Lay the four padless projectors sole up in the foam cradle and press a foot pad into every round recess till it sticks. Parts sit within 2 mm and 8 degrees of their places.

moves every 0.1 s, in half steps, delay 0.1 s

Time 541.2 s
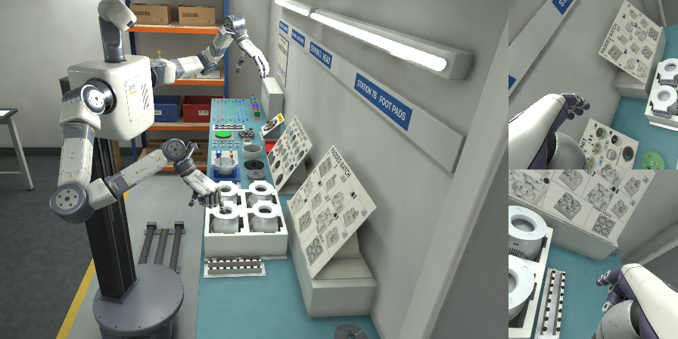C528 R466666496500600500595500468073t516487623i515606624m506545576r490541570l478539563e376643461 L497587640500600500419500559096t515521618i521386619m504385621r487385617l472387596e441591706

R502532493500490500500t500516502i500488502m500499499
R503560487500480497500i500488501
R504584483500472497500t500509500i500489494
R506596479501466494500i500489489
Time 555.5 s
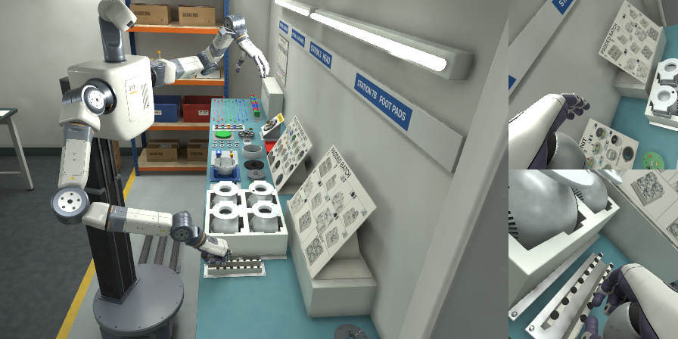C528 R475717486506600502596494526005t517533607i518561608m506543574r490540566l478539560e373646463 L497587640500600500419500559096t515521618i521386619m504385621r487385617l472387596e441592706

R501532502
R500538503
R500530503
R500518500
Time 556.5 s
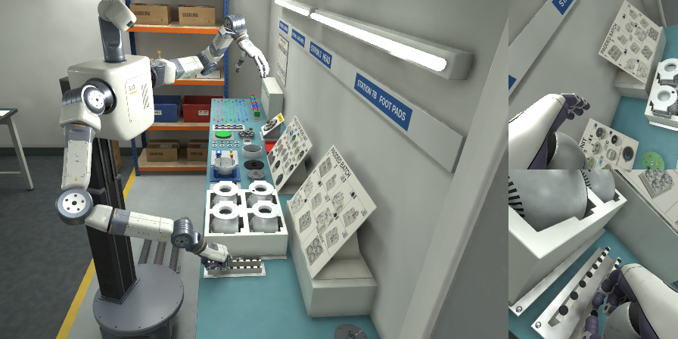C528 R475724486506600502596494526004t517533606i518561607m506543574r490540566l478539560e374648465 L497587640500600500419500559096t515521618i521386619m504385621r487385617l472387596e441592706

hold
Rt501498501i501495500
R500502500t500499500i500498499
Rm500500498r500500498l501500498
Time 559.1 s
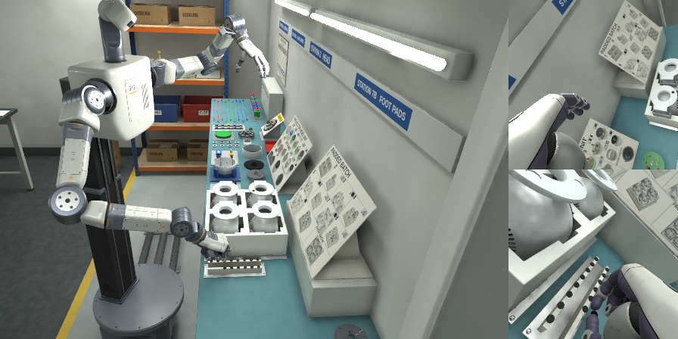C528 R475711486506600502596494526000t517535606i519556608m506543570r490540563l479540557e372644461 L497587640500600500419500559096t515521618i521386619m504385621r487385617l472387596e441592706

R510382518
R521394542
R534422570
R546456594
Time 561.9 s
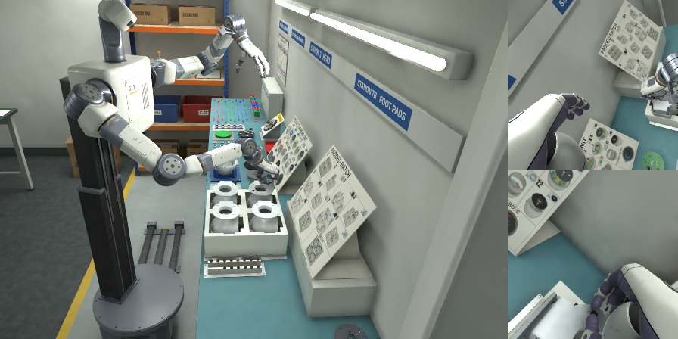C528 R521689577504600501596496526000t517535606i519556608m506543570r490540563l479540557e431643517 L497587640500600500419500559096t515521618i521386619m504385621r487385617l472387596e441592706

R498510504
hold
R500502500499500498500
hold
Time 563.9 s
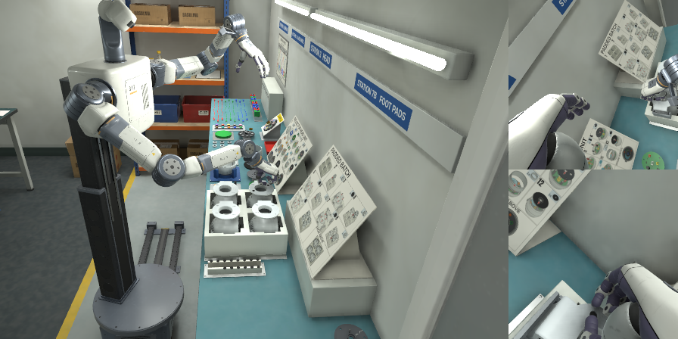C528 R521690577505600501596495526004t518533606i519560608m506543573r490540565l479540559e431644517 L497587640500600500419500559096t515521618i521386619m504385621r487385617l472387596e441592706

R489484493498500510500m500501500
R485480491497500515500
R485484491497500515500
R489490493498500510500
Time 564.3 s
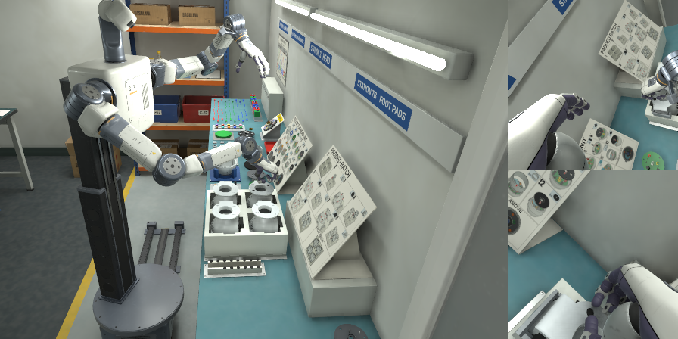C528 R519688576501600500596499526004t518533606i519560608m506543574r490540566l478539559e432643517 L497587640500600500419500559096t515521618i521386619m504385621r487385617l472387596e441592706

hold
R497500500500500503500
R500500500
hold
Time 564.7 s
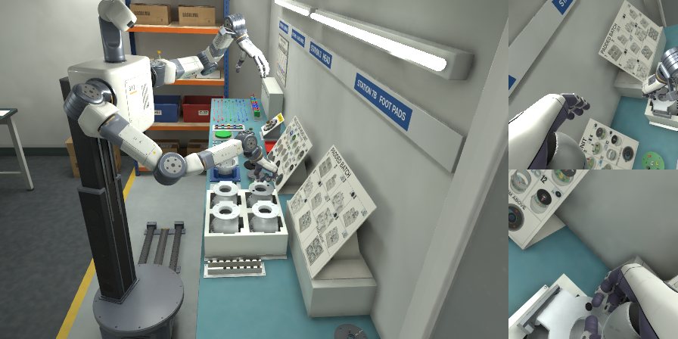C528 R517686575495600499596505526004t518533606i519560608m506544574r490540566l478539559e432642516 L497587640500600500419500559096t515521618i521386619m504385621r487385617l472387596e441592706

R500502500
R500514500
R499526498
R499528498
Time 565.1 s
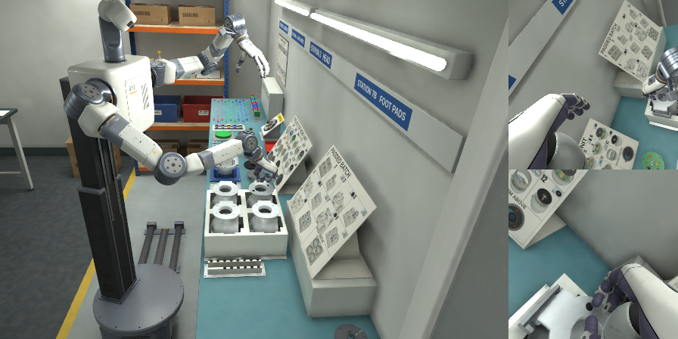C528 R517687575495600499596505526004t518533606i519560608m506544574r490540566l478539559e432642517 L497587640500600500419500559096t515521618i521386619m504385621r487385617l472387596e441592706

R500522500499500498500
hold
Ri499501501
hold
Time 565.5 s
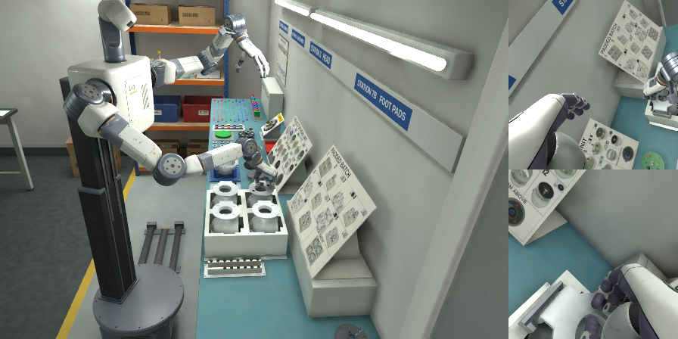C528 R517691575495600499596505526004t518533606i519560607m506544574r490540566l478539559e431643517 L497587640500600500419500559096t515521618i521386619m504385621r487385617l472387596e441592706

Ri499502501
Ri499502502
hold
R499494498i499502502
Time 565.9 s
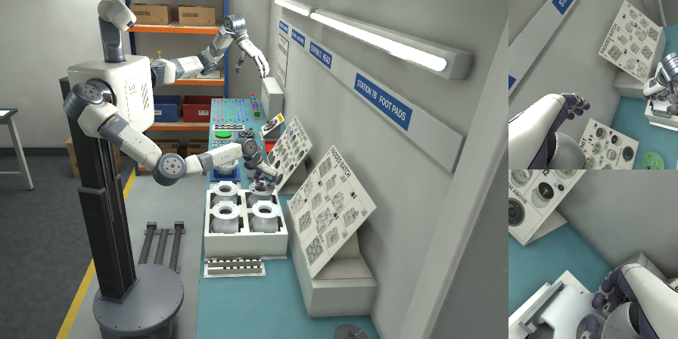C528 R517691575496600499596505526004t518533606i518560607m507544574r490540566l478539559e431643517 L497587640500600500419500559096t515521618i521386619m504385621r487385617l472387596e441592706

R497472497i499502502
R492456478i499502501
R479460442502500499500i500500499
R462480407i500499499e464512408
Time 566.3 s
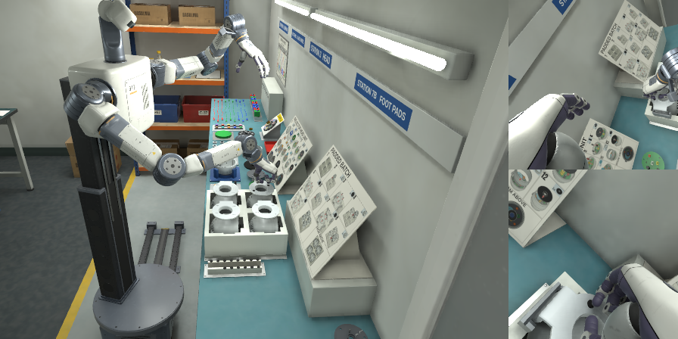C528 R517686574496600498596505526005t518533606i518562609m507544574r490540566l478539559e432642515 L497587640500600500419500559096t515521618i521386619m504385621r487385617l472387596e441592706

R451494387500500497500e448516393
R453496383502500496500
R452500384502500496500
R454498388
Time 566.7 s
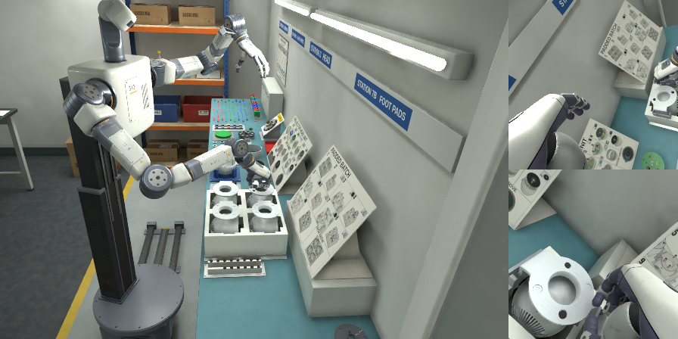C528 R509683555498600499596502526005t518533606i518562608m507544574r490540566l478539559e423645497 L497587640500600500419500559096t515521618i521386619m504385621r487385617l472387596e441591706

R454500388500500497500
R453500386500500497500
R453500383502500496500
R453498383
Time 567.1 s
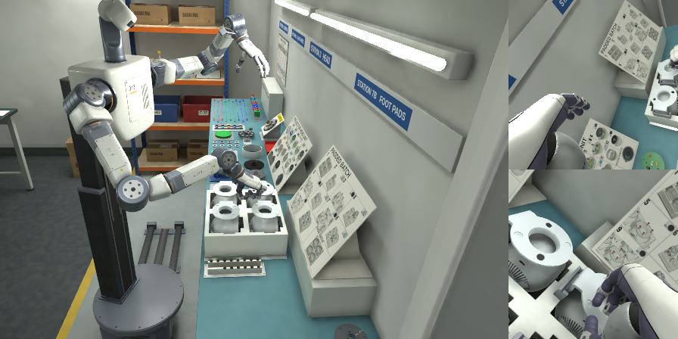C528 R500683533500600500597500526005t518533606i518562608m507544574r490540566l478539559e409646480 L497587640500600499419500559096t515521618i521386619m504385621r487385617l472387596e441591706

R454498385502500496500e424468423
R453498386
R453500386502500496500
R453508389
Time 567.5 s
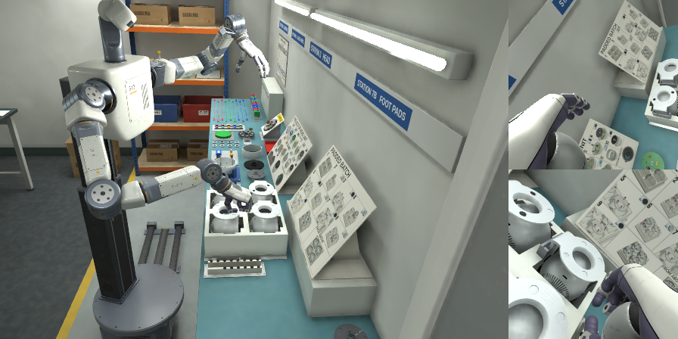C528 R491683511503600501596497526005t518533606i518562608m507544574r490540566l478539559e394640465 L497587640500600499419500559096t515521618i521386619m504385621r487385617l472387596e441591706

R455524392500500497500
R462550407500500497500
R474584436
R488608466
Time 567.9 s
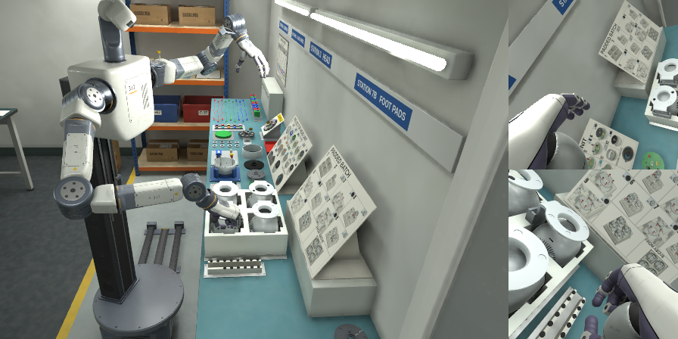C528 R483687491505600501596495526005t518533606i518562608m507544574r490540566l478539559e380634456 L497587640500600500419500559096t515521618i521386619m504385621r487385617l472387596e441591706

R495622488
R499616498
R500598503
R498570501
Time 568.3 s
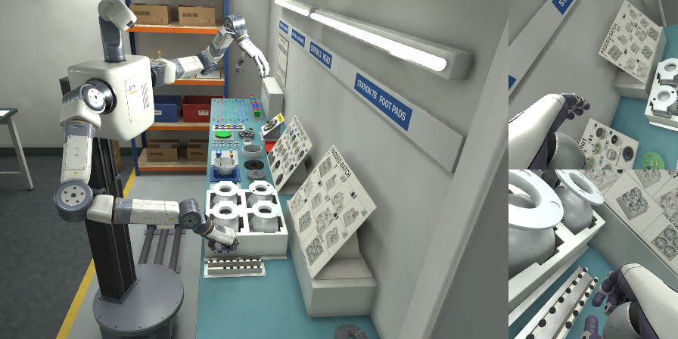C528 R481708487505600502596494526005t518533606i518561608m507544574r490540566l478539559e379640459 L497587640500600500419500559096t515521618i521386619m504385621r487385617l472387596e441591706

R500534500
hold
hold
R500500500
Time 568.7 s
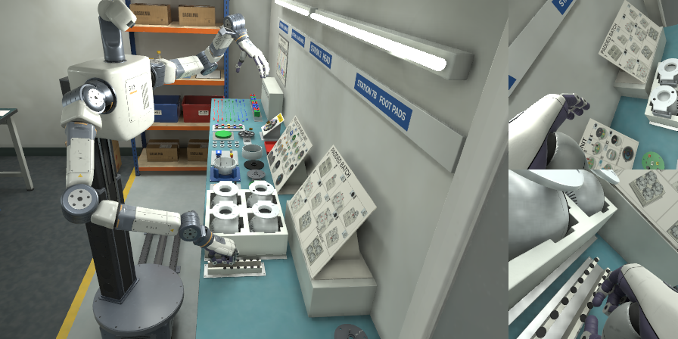C528 R481717487505600501596494526005t518533606i518561608m507544574r490540566l478539559e380644462 L497587640500600500419500559096t515521618i521386619m504385621r487385617l472387596e441591706

R500502500
R500516500
R501532502502500499500
R500538503
R500532500
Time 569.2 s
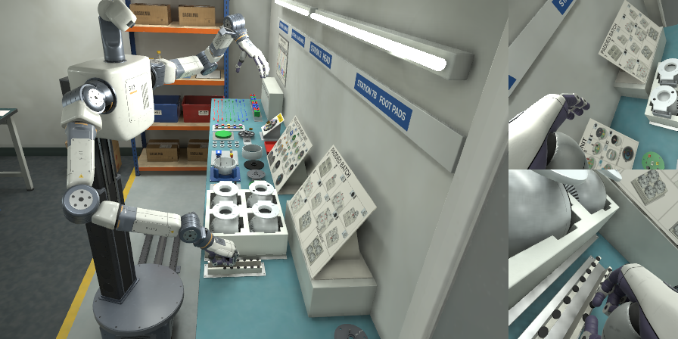C528 R481720487506600502596494526005t518533606i518561608m507544574r490540566l478539559e380645463 L497587640500600500419500559096t515521618i521386619m504385621r487385617l472387596e441591706

R498520501
hold
hold
hold
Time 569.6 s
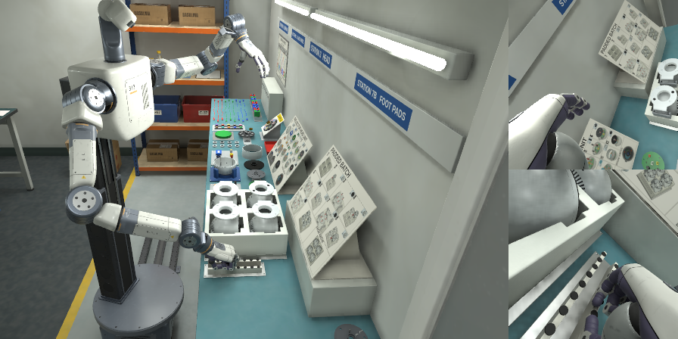C528 R481724487506600502596494526004t518533605i518562608m507544574r490540566l478539559e381646465 L497587640500600500419500559096t515521618i521386619m504385621r487385617l472387596e441591706

Rt500499501
Rt500503501i501495500
hold
Rt500504501i501495500
Rt500500501i500495500
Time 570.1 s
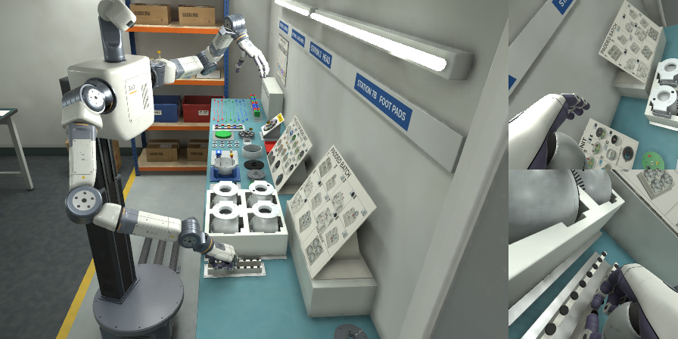C528 R481724487506600502596494526000t517535606i519558608m507544574r490540566l478539559e381646465 L497587640500600500419500559096t515521618i521386619m504385621r487385617l472387596e441591706

Rt500499500i500498499
Rm500500498r500500498l501500499
Rm500500497l501501498
Rr500500497
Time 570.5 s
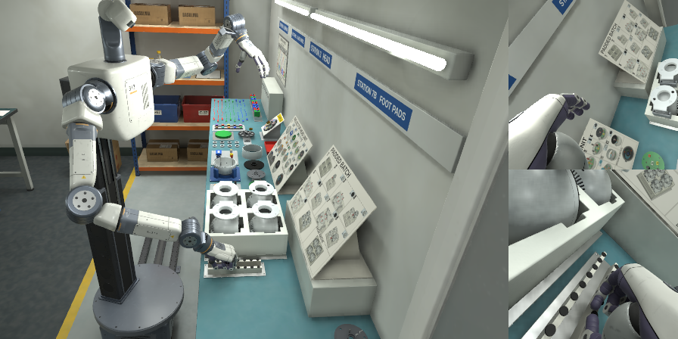C528 R481724487506600502596493526001t517535605i519557608m507544572r490540565l479539558e381646465 L497587640500600500419500559096t515521618i521386619m504385621r487385617l472387596e441591706

hold
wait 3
R499502498
hold
R499500498
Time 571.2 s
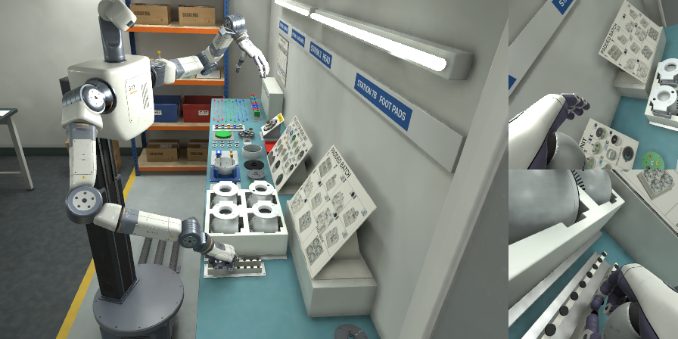C528 R481724487506600502596493526000t517535605i519557608m507544571r490540563l479540557e381646465 L497587640500600500419500559096t515521618i521386619m504385621r487385617l472387596e441591706

hold
hold
R500498500t500501500i500498499m500500499l500500499
R500496500
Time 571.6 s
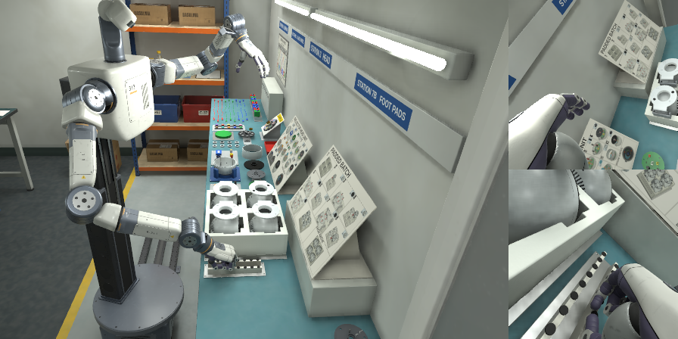C528 R481724487506600502596494526001t517535606i519557608m507544571r490540563l479540557e381646465 L497587640500600500419500559096t515521618i521386619m504385621r487385617l472387596e441591706

hold
R502494499
R500492500
R500480500
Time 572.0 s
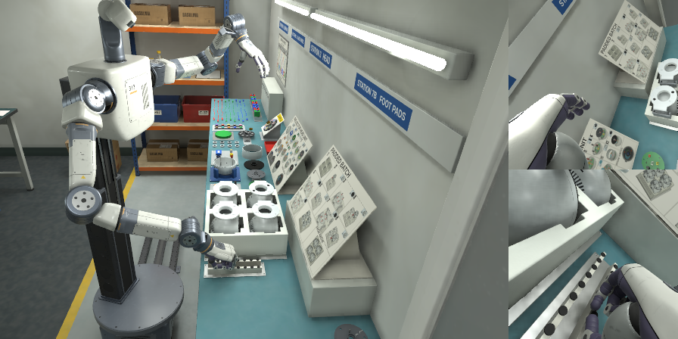C528 R481723487506600502596494526001t517534606i519556608m507544570r490540563l479540557e381646465 L497587640500600500419500559096t515521618i521386619m504385621r487385617l472387596e441591706

R500460500
R500434500
R502406499
R500390500
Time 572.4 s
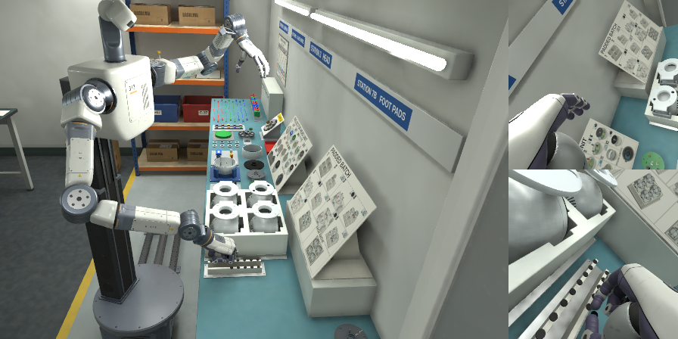C528 R481714487506600502596494526001t517534606i519556608m507544570r490540563l479540557e379644462 L497587640500600500419500559096t515521618i521386619m504385621r487385617l472387596e441591706

R501378502
R504382515
R509394536e514470483
R518416566
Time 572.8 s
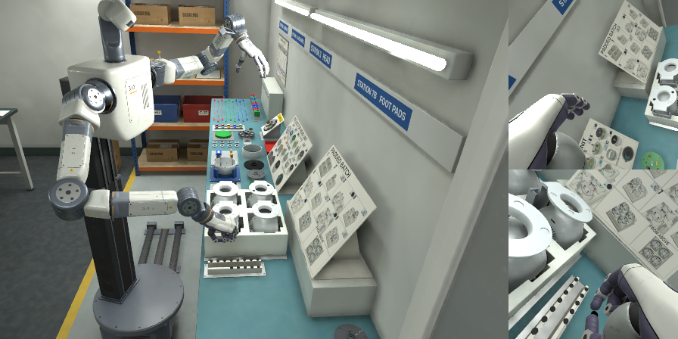C528 R482692488506600502596493526001t517534606i519556608m507544570r490540563l479540557e377636456 L497587640500600500419500559096t515521618i521386619m504385621r487385617l472387596e441591706

R524448592
R529478611
R531492620
R531498620498500501500
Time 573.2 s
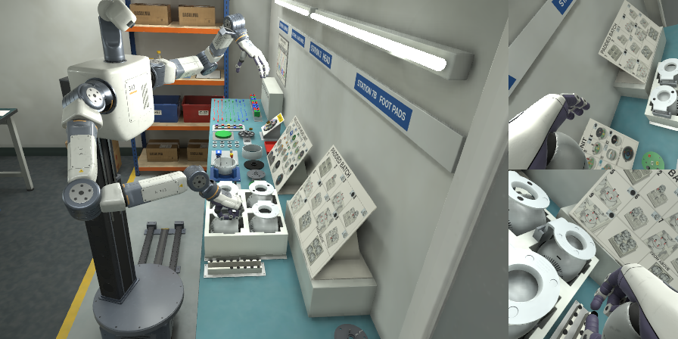C528 R486683506506600502596494526001t517534606i519556608m507544570r490540563l479540557e385638459 L497587640500600500419500559096t515521618i521386619m504385621r487385617l472387596e441591706

R531498620
R532500621
R532498621
R530500618
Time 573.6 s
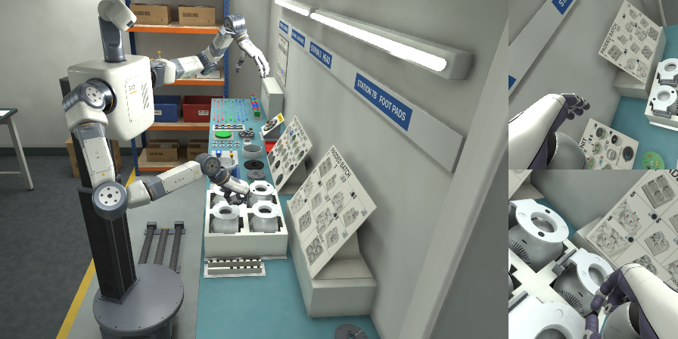C528 R492682529505600502596494526001t517534606i519556608m507544570r490540563l479540557e398646471 L497587640500600500419500559096t515521618i521386619m504385621r487385617l472387596e441591706

R530498618e566518578
R530500618
R531498620500500500500
R530500615
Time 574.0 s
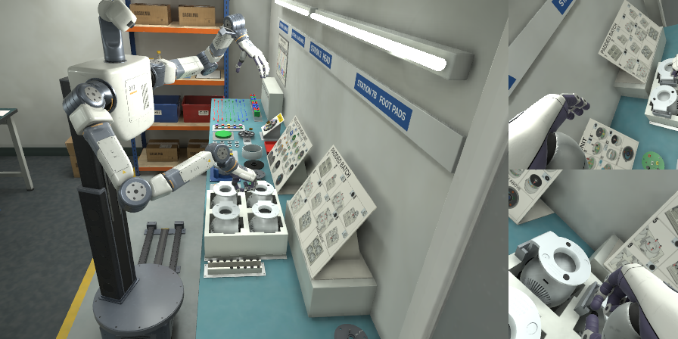C528 R498682551505600501596495526001t517534606i519556608m507544570r490540563l479540557e410650487 L497587640500600500419500559096t515521618i521386619m504385621r487385617l472387596e441592706

R529498614
R526500601498500501500
R519504580
R512506550
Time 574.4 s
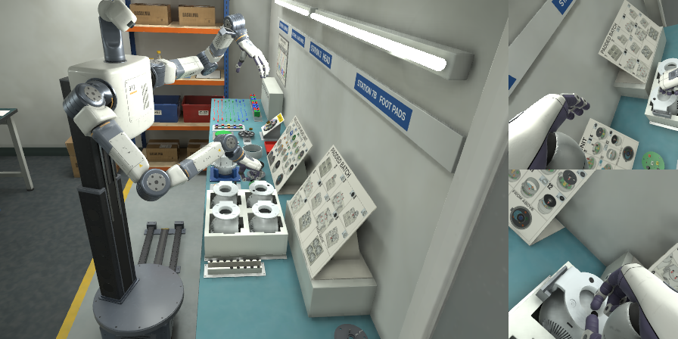C528 R503682572504600501596496526001t517534606i519556608m507544570r490540563l479540557e420651504 L497587640500600500419500559096t515521618i521386619m504385621r487385617l472387596e441592706

R505504525
hold
hold
hold
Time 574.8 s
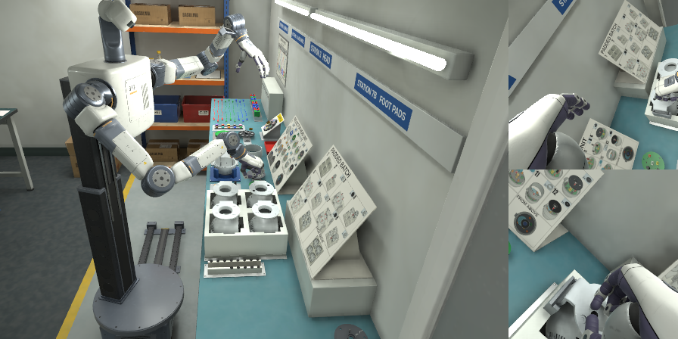C528 R504683577504600501596496526001t517534606i519556608m507544570r490540563l479540557e423651510 L497587640500600500419500559096t515521618i521386619m504385621r487385617l472387596e441592706

R503520500501500502500
R504538502
R503542500
R502528499501498502500
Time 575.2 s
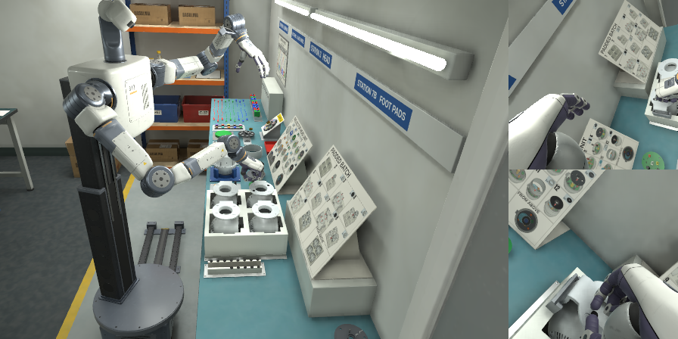C528 R505687577503600501597496526001t517534606i519556608m507544570r490540563l479540557e422651511 L497587640500600500419500559096t515521618i521386619m504385621r487385617l472387596e441592706

R500514500
R500506500500500500500
hold
hold
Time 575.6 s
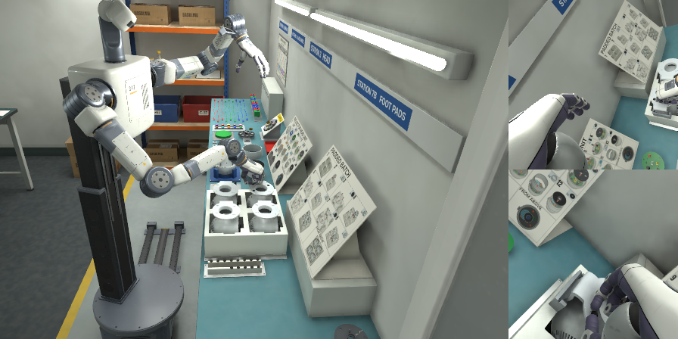C528 R505690577503600501596497526001t517534606i519556608m507544570r490540563l479540557e422652511 L497587640500600500419500559096t515521618i521386619m504385621r487385617l472387596e441592706

hold
R500498500
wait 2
R500498500
hold
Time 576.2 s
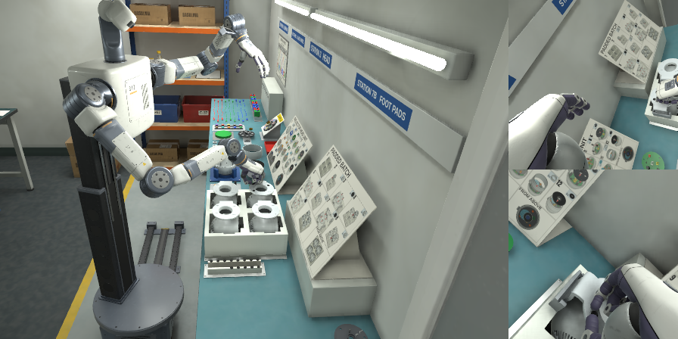C528 R505690577503600501596497526001t517534606i519556608m507544570r490540563l479540557e421652511 L497587640500600500419500559096t515521618i521386619m504385621r487385617l472387596e441592706

hold
hold
Ri500499500
Rt500501500i500499500
Rt500498500i500502500
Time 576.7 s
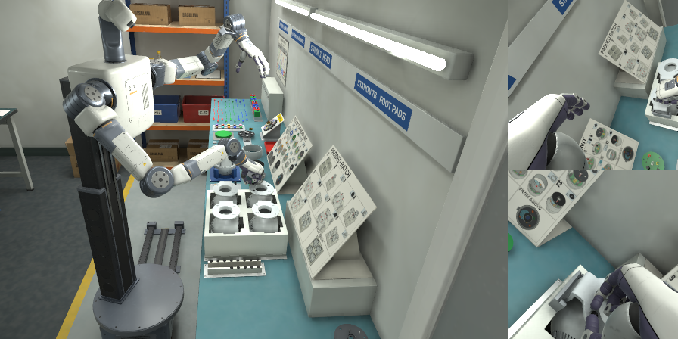C528 R505690577503600501596497526001t517534606i519556608m507544570r490540563l479540557e422652511 L497587640500600500419500559096t515521618i521386619m504385621r487385617l472387596e441592706

Rt500497500i500503500
Ri499504500
Rt500500501i499503500m500500502r500500502l500500501
Rt500501500l500500502
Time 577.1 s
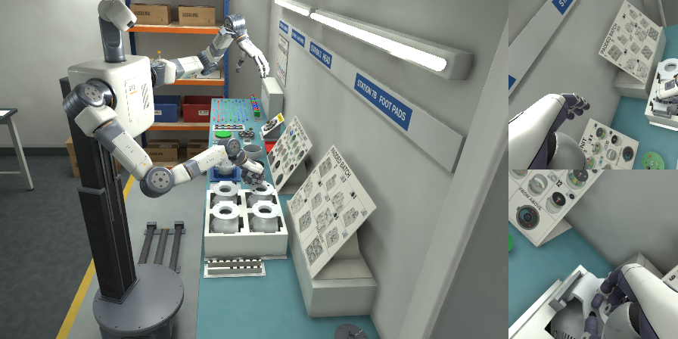C528 R505690577503600501596497526004t517532606i518559608m507544570r490540563l479540557e422652511 L497587640500600500419500559096t515521618i521386619m504385621r487385617l472387596e441592706

Ri500501500m500500502r500500502
R500498500m500500502r500500502
R500494500l500499501
R496488498500500503500e508490494
R488484495496500508500
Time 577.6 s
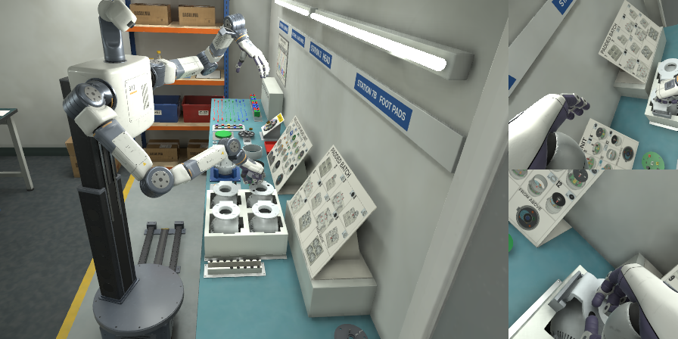C528 R505689577503600501596497526004t517533606i518561608m507544573r490540566l479540559e422652511 L497587640500600500419500559096t515521618i521386619m504385621r487385617l472387596e441592706

R484484493496500511500m499500501
R482486494497500513500
R488492495498500510500m500500501
hold
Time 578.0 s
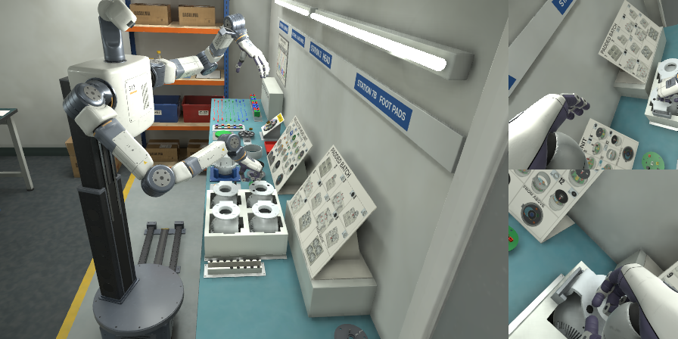C528 R502686576496600500596504526004t517533606i518561608m506544574r490540566l478539559e423650510 L497587640500600500419500559096t515521618i521386619m504385621r487385617l472387596e441591706

hold
R500500500
hold
R500502500
R500512500
R499524498
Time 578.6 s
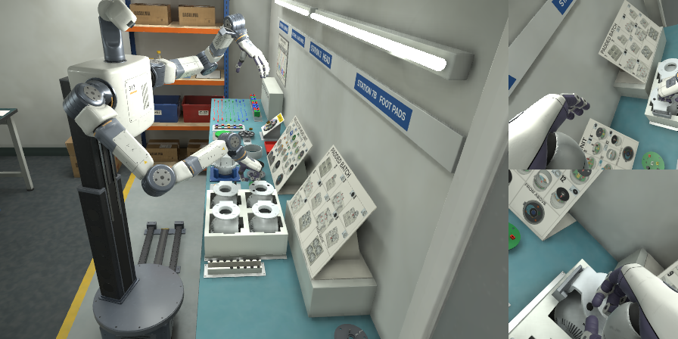C528 R501686575495600499596505526004t517533606i518561608m507544574r490540566l478539559e424650510 L497587640500600500419500559096t515521618i521386619m504385621r487385617l472387596e441591706

R499526498
R500522500
hold
R500506500
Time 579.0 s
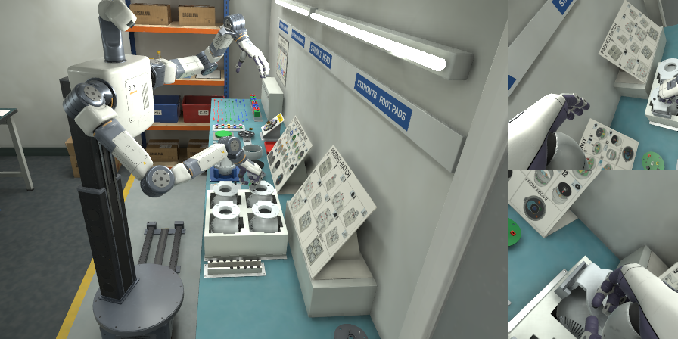C528 R501690575495600499596505526004t517533606i518560607m507544574r490540566l478539559e422651510 L497587640500600500419500559096t515521618i521386619m504385621r487385617l472387596e441591706

hold
hold
R499478496i499502501
R497456484
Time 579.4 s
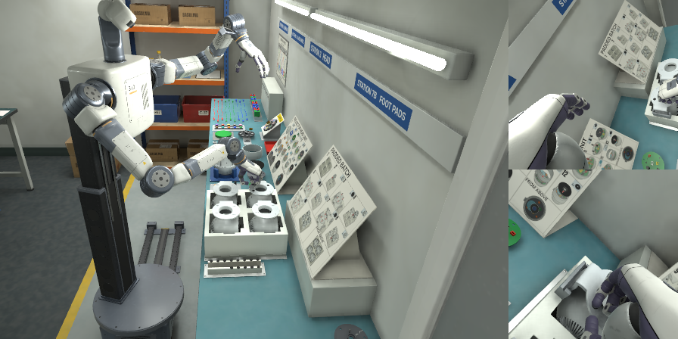C528 R501690575495600499596505526003t517533606i518560607m507544574r490540566l478539559e422651510 L497587640500600500419500559096t515521618i521386619m504385621r487385617l472387596e441591706

R492454447500500497500
R485476406
R478494378500500497500
R478498373502500496500e447494401
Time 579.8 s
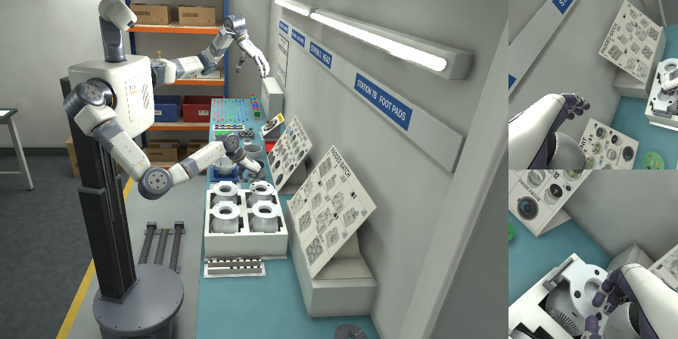C528 R500684566496600499596504526004t517533606i518562608m507544575r490540566l478539559e420650502 L497587641500600499419500559096t515521618i521386619m504385621r487385617l472387596e441591706

R480500372502500496500
R481500373502500496500
R480498374502500496500
R480498374
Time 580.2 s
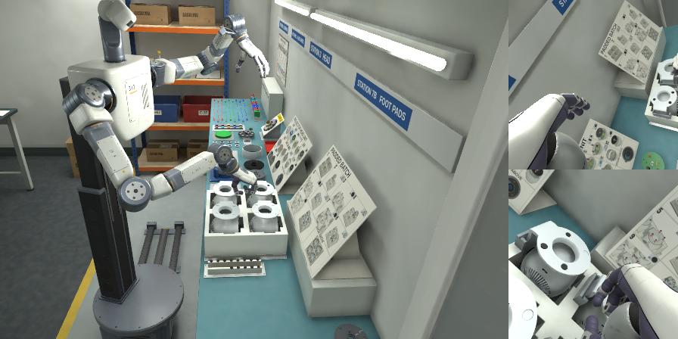C528 R496683542499600500596501526004t517533606i518562608m507544575r490540566l478539559e409649484 L497587640500600500419500559096t515521618i521386619m504385621r487385617l472387596e441591706

R480498374502500496500
R481500373502500496500
R478500373502500496500
R478500373500500497500
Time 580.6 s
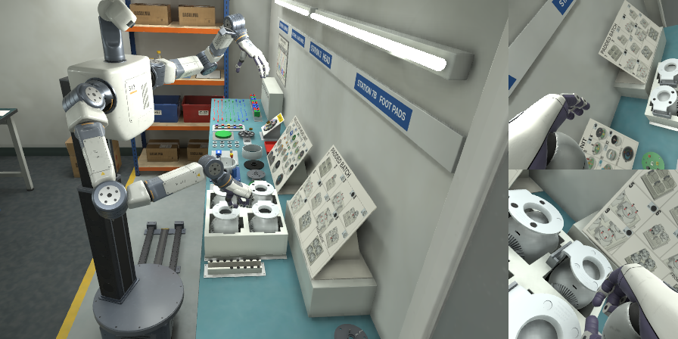C528 R492683518502600501596498526004t517533606i518562608m507544575r490540566l478539559e397644469 L497587640500600499419500559096t515521618i521386619m504385621r487385617l472387596e441591706

R479512377500500497500
R481530386501500494500
R486566413
R491598445
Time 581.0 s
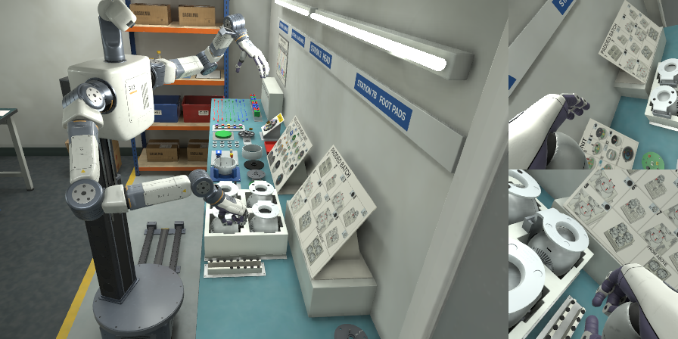C528 R488685494505600501596495526004t517533606i518562608m507544575r490540566l478539559e385638459 L497587640500600499419500559096t515521618i521386619m504385621r487385617l472387596e441591706

R497620477
R499624493
R500608500e510532528
R498588501
